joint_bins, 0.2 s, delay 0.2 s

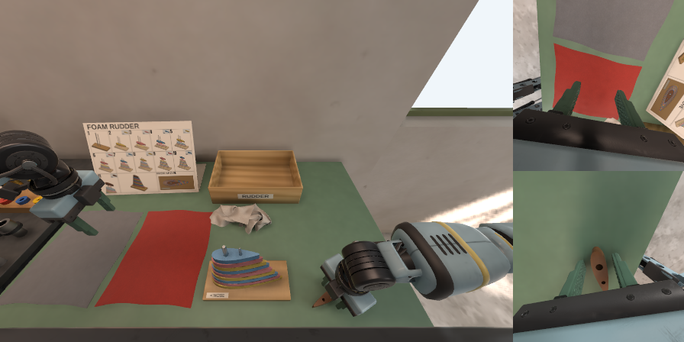R joints 96 52 -117 136 57 -72 157, 275 -211 19, -1 1 -100, -91 -42 1, 46. L joints 134 77 -117 117 -87 84 -52, 399 402 195, 0 -1 -100, 100 0 0, 59. Torso joints 463. Base. Head 0 43. Camera 160 0 586, 73 0 -68, 0 -100 0

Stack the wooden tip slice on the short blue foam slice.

128 128 128 128 128 128 128 107 128 128 128 128 128 128 128 138 128 128 128 128 128 128
